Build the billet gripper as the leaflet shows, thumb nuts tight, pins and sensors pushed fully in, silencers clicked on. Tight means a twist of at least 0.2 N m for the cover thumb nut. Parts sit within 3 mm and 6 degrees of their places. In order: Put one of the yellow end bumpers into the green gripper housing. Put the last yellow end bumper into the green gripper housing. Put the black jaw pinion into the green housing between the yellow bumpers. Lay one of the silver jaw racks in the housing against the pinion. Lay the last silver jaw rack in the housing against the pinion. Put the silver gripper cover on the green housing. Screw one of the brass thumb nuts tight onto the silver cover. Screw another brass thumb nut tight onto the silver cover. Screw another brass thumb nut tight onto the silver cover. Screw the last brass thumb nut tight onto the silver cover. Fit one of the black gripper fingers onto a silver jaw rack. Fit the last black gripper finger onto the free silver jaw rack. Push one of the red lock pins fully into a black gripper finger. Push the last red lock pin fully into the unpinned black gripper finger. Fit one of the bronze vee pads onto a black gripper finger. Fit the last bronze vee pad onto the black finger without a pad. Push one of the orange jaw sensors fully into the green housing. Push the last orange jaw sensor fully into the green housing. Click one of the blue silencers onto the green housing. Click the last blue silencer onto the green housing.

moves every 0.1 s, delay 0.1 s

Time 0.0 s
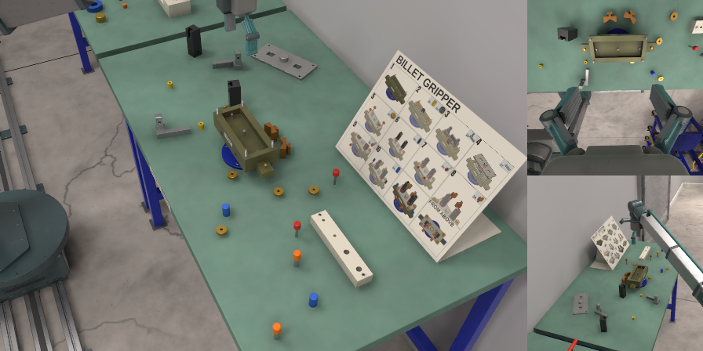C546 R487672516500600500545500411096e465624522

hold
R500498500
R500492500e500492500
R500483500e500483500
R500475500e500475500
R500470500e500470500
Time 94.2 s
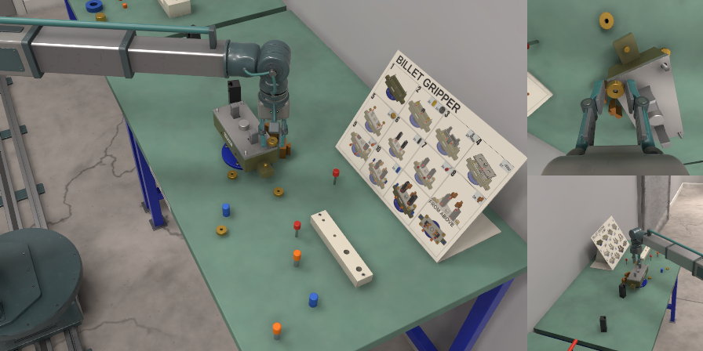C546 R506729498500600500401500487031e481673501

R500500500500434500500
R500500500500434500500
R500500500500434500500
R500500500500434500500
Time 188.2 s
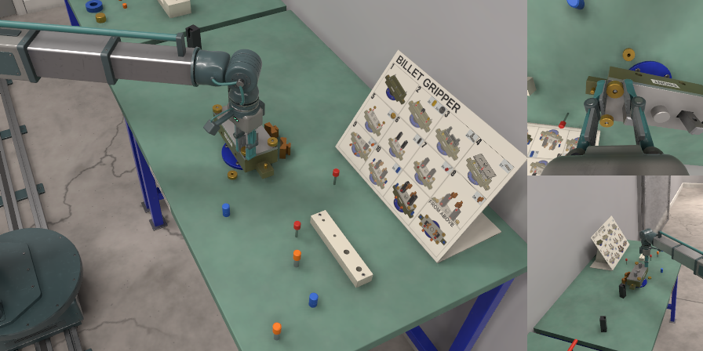C546 R489730490500600500436500577023e465673494

R500500500500500500510
R500500500500500500508
hold
hold
hold
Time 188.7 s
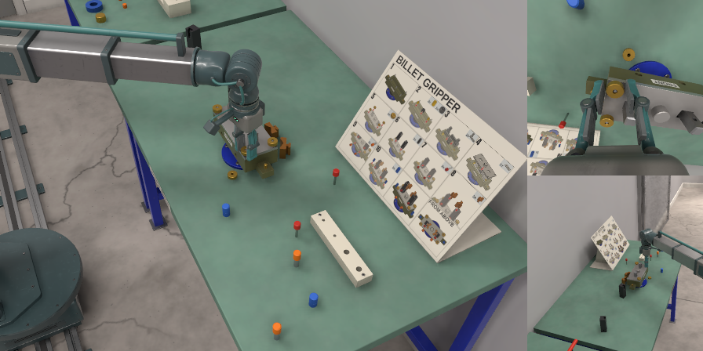C546 R489730490500600500436500577032e465673494

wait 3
R500495500
R499488500501500499500
R496481500503499496500
R491477499507498492504
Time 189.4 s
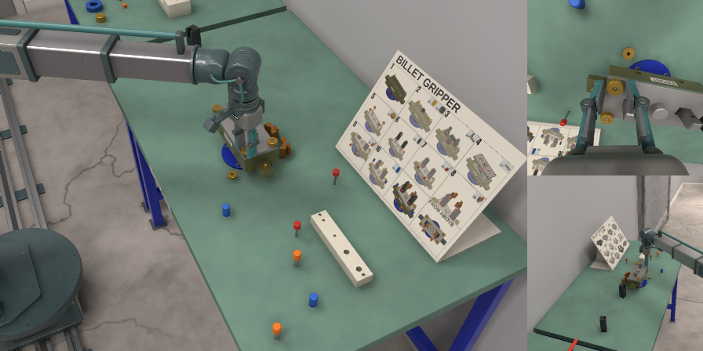C546 R489727490501600501436500577032e465672494

R484478499513497486500
R478483498518498480505
R476491498519499478500
R477501498518500479500
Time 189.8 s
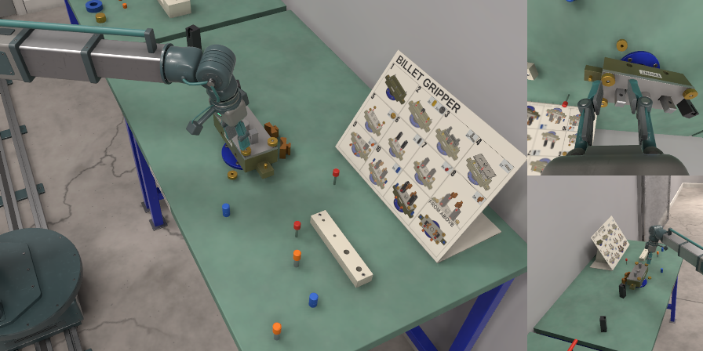C546 R483720490519597517433500575037e451666487

R483515499514500484500
R489527499510500490500
R495538499505500495500
R499544499
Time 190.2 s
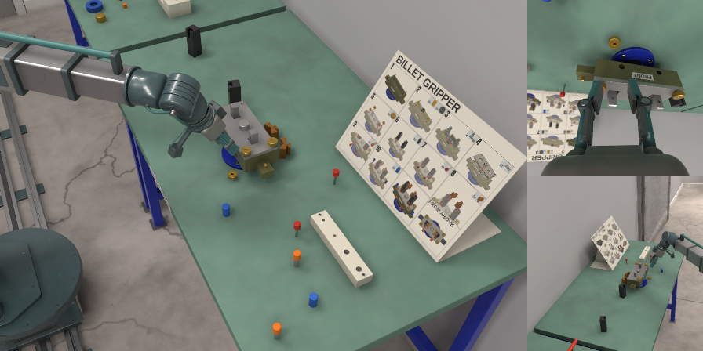C546 R478724490536588531433500575037e434674479

R500544500
R499540500
R499530500
R499520500
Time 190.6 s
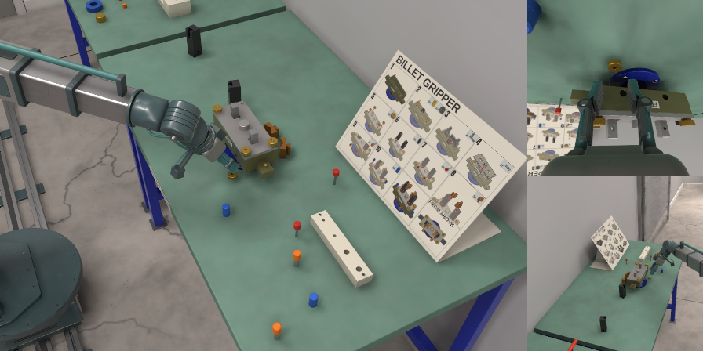C546 R477741489537587533433500575037e433688478

R500510500
hold
hold
hold
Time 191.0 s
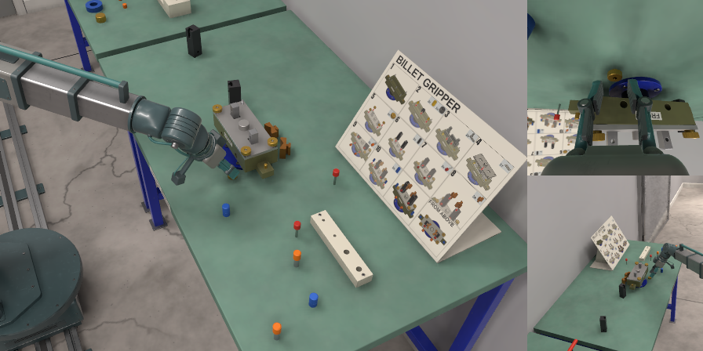C546 R477745489537587533433500575037e433692478

R502506502
R505512504501500500500
R507516506
R508515506
R505510504
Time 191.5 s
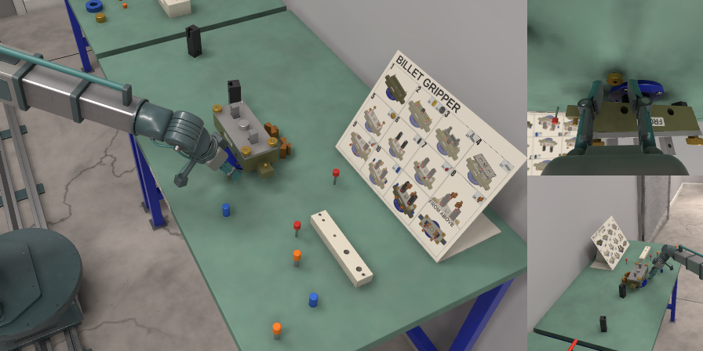C546 R479748491537587533433500575037e434696479

hold
hold
R500500500500500500478
hold
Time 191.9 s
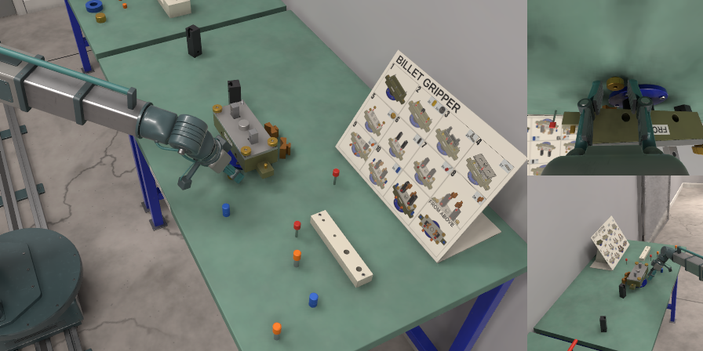C546 R480751492537587534433500575037e435698480

hold
hold
hold
hold
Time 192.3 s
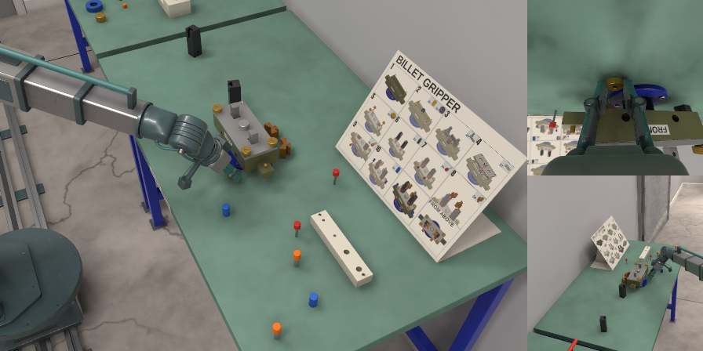C546 R480751492537587534433500575024e435698480

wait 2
R498500500
R495499499
R491494498
R489487498
R489476498
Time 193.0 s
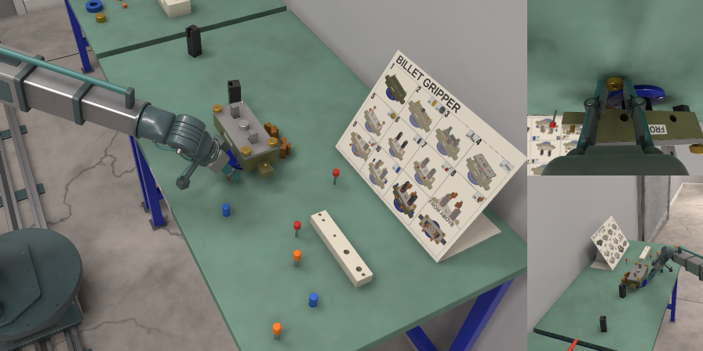C546 R479751491537587534433500575024e434697480

R491466498
R495455499
R499450502500499500500
R502451511500497500500
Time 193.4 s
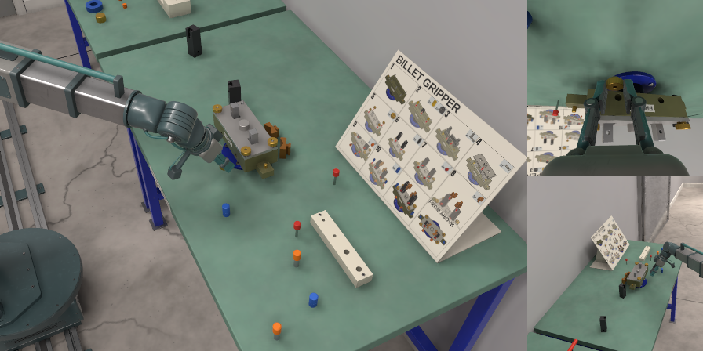C546 R475741491537587533433500575024e430688479

R505456521500495500500
R509464536500492500500
R512471549500489500500
R514478559500486500500
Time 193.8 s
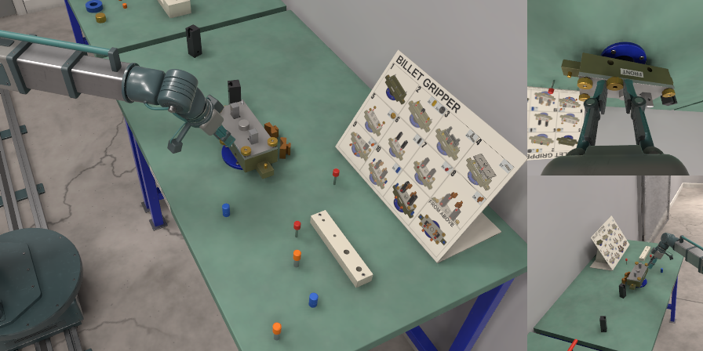C546 R477723497535587535429500571024e433673484

R515481564500485500500
R515484565501485500500
R514486562501486500500
R512495553501488500500
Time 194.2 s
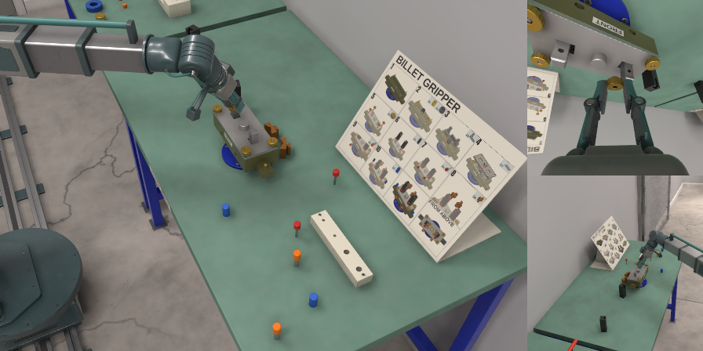C546 R482715519528587540418500557024e442667500

R509506542501490500500
R506517526
R503523514501497500500
R501522505
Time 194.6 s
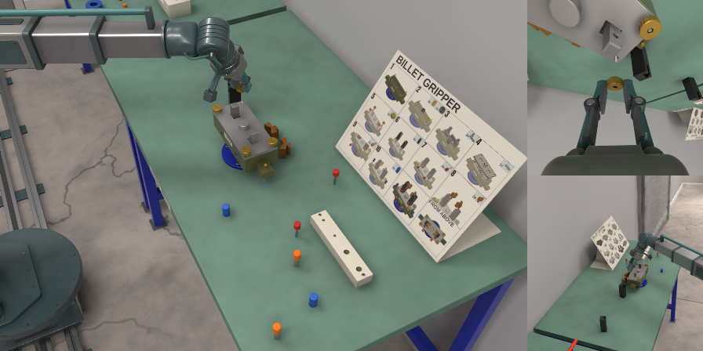C546 R486716536523587544411500546024e448668512

R500517501
R500509500
hold
hold
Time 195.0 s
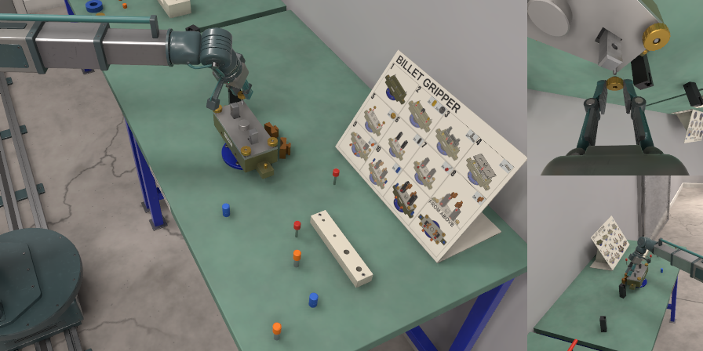C546 R487723537522587545411499545024e449674513

hold
R500501499
R499503499501500499500
R499505499
R499506500
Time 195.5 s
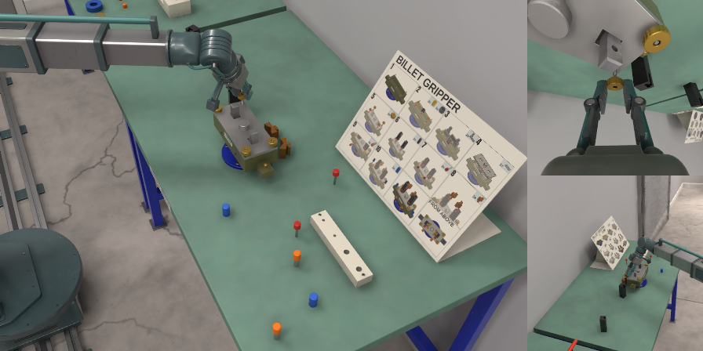C546 R486723537522586545411499545024e449674513

R500505500
R500505500
R500505500
R500506500
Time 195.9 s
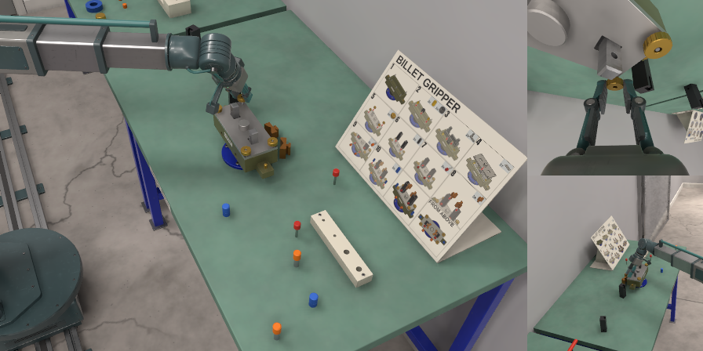C546 R486725537523586545411500545024e448676513

R500505500
hold
hold
R500500500
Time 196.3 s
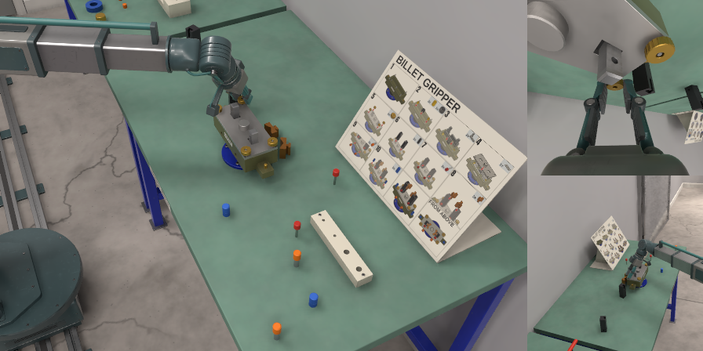C546 R486727537523586546411500546024e448677512

hold
hold
hold
R500500500500500500514
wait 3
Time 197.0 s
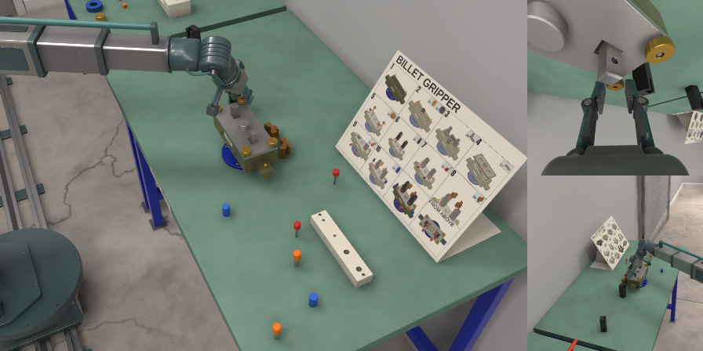C546 R486727537523586546411500546029e448677513

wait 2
R500499500
R500497500
R500492500500499500500
R500483500499498499500
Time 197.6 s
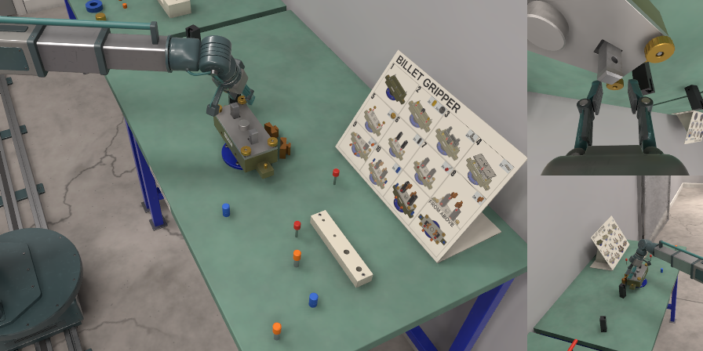C546 R486726537523586546411500546038e448677513

R500475500498494498500
R499473500495487494500
R500477500492477490500
R500486500488466485500
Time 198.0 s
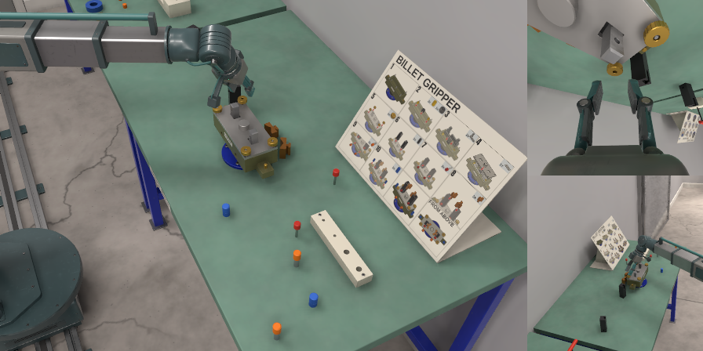C546 R486720537522586545409502541038e449670513

R500493500486458481500
R500498500485452480500
R500501501484450480500
R501502501484448481500
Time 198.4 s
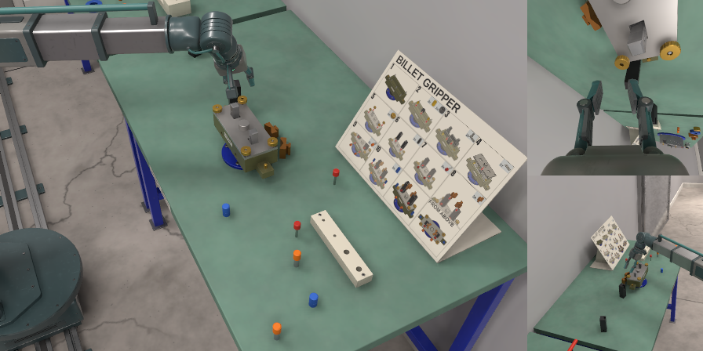C546 R486715537520589541404527490038e450666515

R500502501484448481500
R500501500485447482500
R500501500485447483500
R500501500486447484500
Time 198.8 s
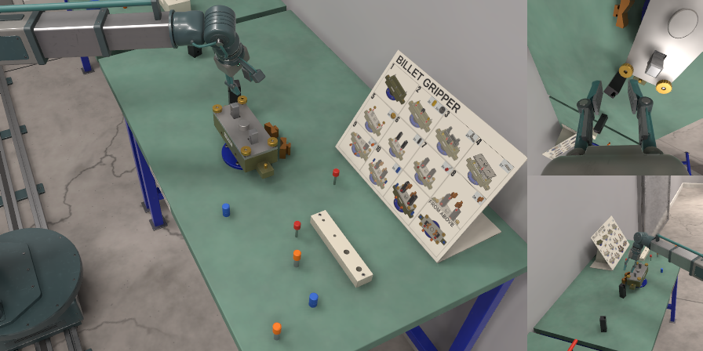C546 R486715537518592535433537436038e451665518

R500502500486446485500
R500501500486446486500
R500501501487445487500
R500501501487445488500
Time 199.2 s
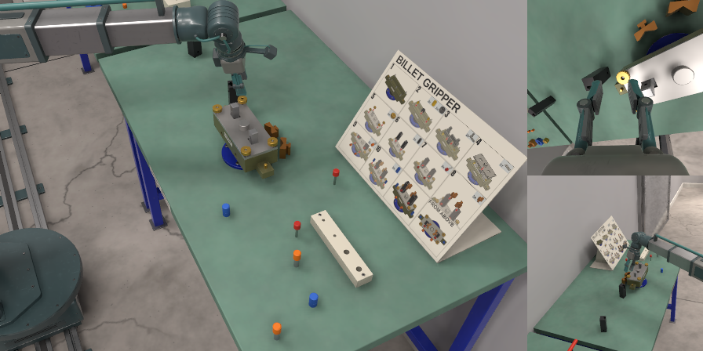C546 R486716537514595528505527404038e453664521

R500501500488445489500
R501501500488445490500
R501501500489445491500
R500501500489445492500
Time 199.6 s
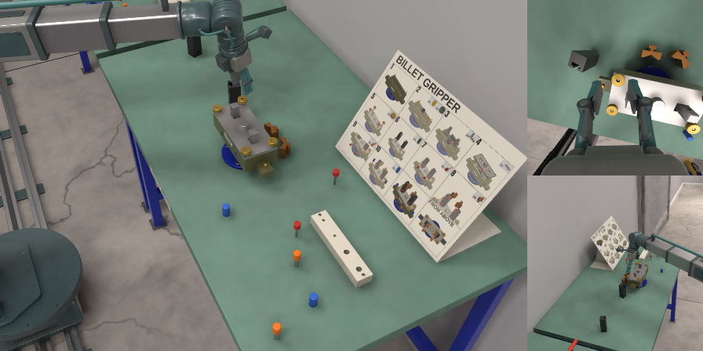C546 R486716537511597522562511422038e455663525

R500501500490445493500
R500501500490444494500
R500502500491444495500
R500502500492444496500
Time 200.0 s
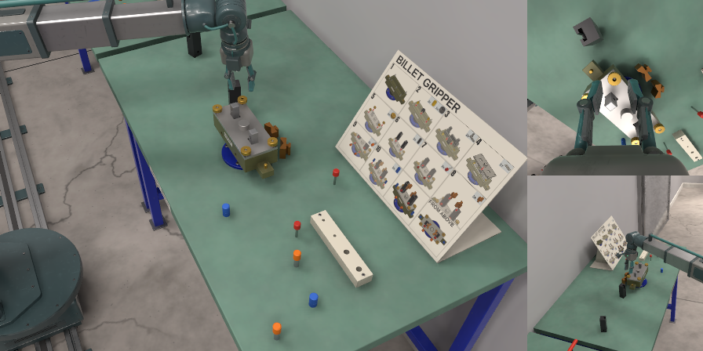C546 R486717537507599514599495488038e458663528

R500501501492444496500
R500501501492444497500
R500501501493444498500
R500502500493445500500
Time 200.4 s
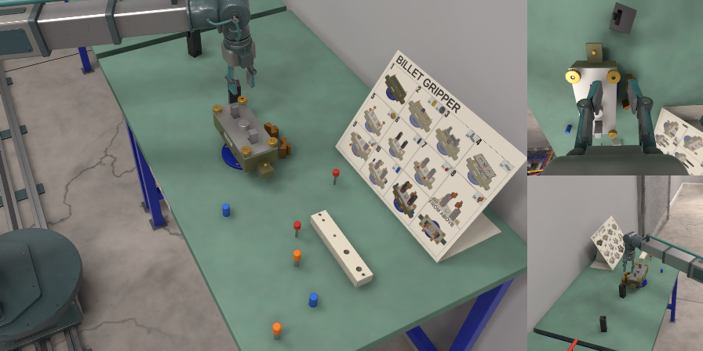C546 R486717537504600508583492556038e459663532

R500505500494449500500
R500511500495458501500
R500517500497469501500
R500522500498481501500
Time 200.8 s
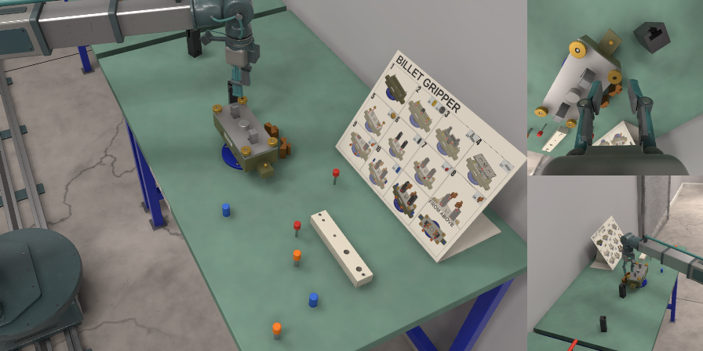C546 R486719537501600501533498594038e461664535

R500522500499490500500
R500517500
R500511500500499500476
hold
